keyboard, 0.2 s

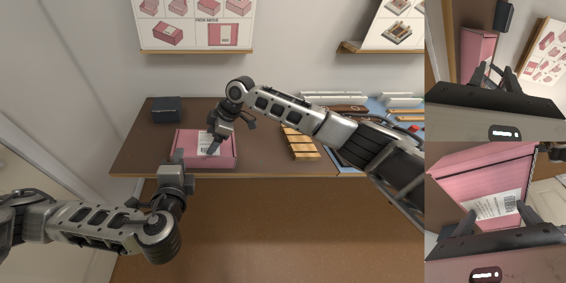R -6 401 381, -38 93 3, 0 3 -100, 89. L -86 354 264, -1 29 96, -1 -96 29, 40. Base. Head 0 47. Camera 480, 0 73 68, 100 0 0

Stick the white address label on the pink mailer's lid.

R> x1
